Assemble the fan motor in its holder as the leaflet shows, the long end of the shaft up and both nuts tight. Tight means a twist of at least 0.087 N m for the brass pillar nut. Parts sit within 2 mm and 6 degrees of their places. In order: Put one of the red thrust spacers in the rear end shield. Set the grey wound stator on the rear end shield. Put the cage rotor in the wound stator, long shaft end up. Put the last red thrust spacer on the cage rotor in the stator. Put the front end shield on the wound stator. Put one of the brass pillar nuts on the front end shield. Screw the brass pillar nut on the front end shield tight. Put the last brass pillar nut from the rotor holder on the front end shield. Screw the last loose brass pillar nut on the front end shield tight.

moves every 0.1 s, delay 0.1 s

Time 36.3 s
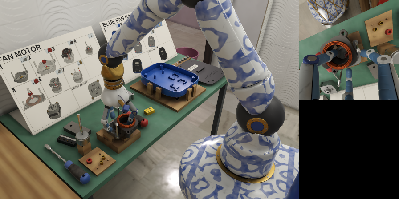C535 R479651423502600498400502503066t500459646i535520647m465520647e530533397

hold
Rt500493500
hold
Rt500501500
Rt500502500m499500500
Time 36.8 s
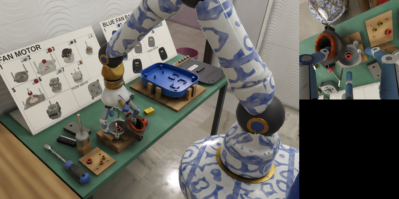C535 R479651423502600498400502504091t500446646i546527647m454526647e531533397

hold
Rt500503500
hold
Rt500504500
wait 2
R498499501t500504500
R496498501
R494498501
R494498501t500504500
R494498501t500505500
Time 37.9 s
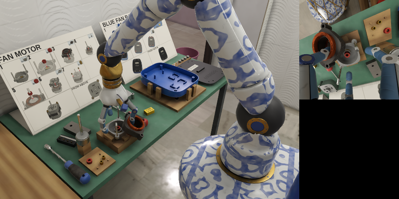C535 R477650424502600498400502504091t500446646i546527647m454526647e530533397

R494497501
R494497501
R494497500
R494497500
R494498501
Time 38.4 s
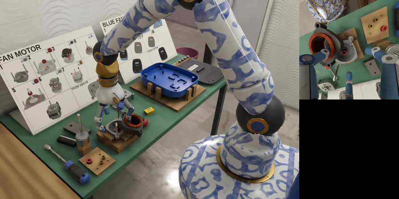C535 R474649424502600498400502503091t500447647i546527647m454526647e529534397

R496498501t500504500
hold
R499499500
Rt500505500
hold
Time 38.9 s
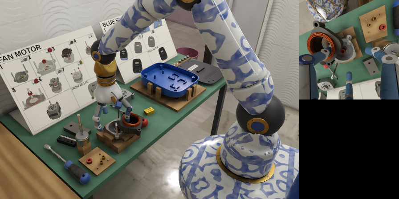C535 R473649424502600498400502503091t500446647i546527647m454526647e528534397

R499499500
hold
Rt500501500i496498500m504497500
R498500500t500500499
R497500500t500500499i496498500m504498500
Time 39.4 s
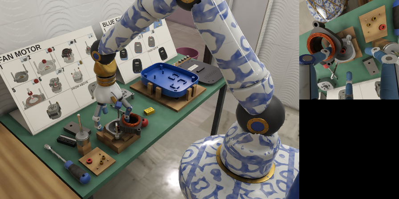C535 R473649424502600498400502503088t500445647i544525647m457525647e528534398

R497500500t500502500i499500500m501500500
R497500500t500509500i493496499m507496499
R496500499t500518499i483490497m517490497
R495499499t500526497i474484493m526485493
R495499499t500524496i477487493m523487493
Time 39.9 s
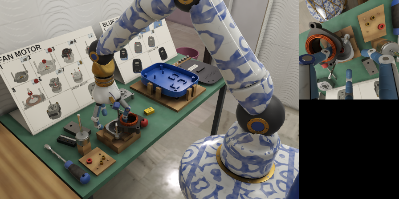C535 R471649424502600498400502503056t500456646i528516644m472516644e527535398

R495499499t500498501i512507503m488507503
R495499499t500488502i520512505
R496500499
R496500499t500495501
R497499499
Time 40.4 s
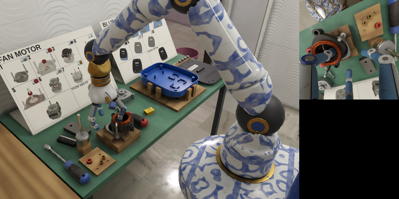C535 R468648424503600498400503503075t500453646i539523646m462522647e526536397

hold
Rt500501500
hold
Rt500502499
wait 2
R501493501
R502485502500499500500
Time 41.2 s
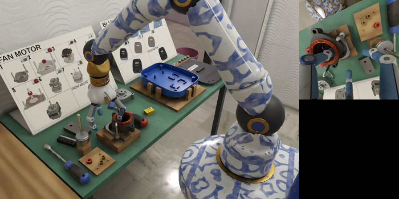C535 R468647424502600498400502503076t500454646i540523646m461523647e526536397

R503478501500495500500
R505475501500488500500t500497500i503501500m497502499
R515475501500474500500t500491500i507504500m492504499
R525478502500463501500m493504500
R530492503500459501500i505503500
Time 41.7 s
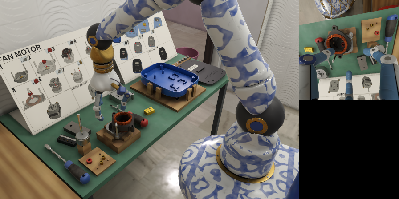C535 R475635424501600499406501467088t500447646i545526646m455526646e537529396

R530507502501461500500
R520516501501470500500
R509517500500482500500
R502510500500492500500
R501503500
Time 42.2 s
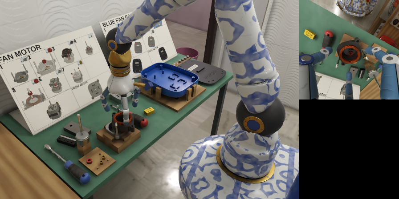C535 R484641425500600500431500427092t500446646i547527646m453527647e541527398

R501500500500500500500
hold
hold
hold
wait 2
R500505500
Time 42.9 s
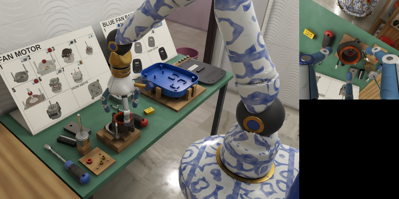C535 R484641425500600500431500427092t500446646i547527646m453527647e541527398

R500512500
R500517500
R500520500t500503500i498498500m502499499
R500518500t500504500i495497500m504498499
R500513500t500511500i487492499m512493499
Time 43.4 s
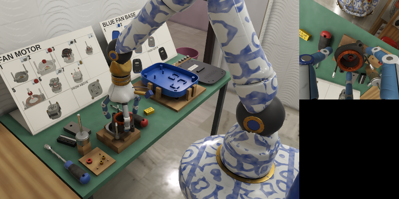C535 R484650425501600500431500427088t500448646i545526646m455526646e537530401

R501507500t500504500i497498500m503498500
Rt500507500m505497500
R500501500t500506500i492495500m508496500
Rt500515498i480488496m519489496
Rt500522495i469482490m529483491
Rt500523495
hold
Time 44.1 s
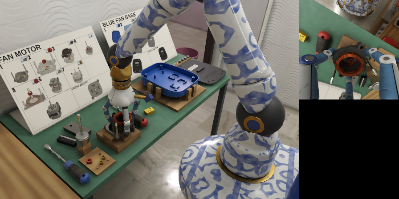C535 R484651425500600500431501427075t500454646i539523646m461523646e536531401

R500500500499500500500
hold
hold
R500493500
R500486500
R500481500
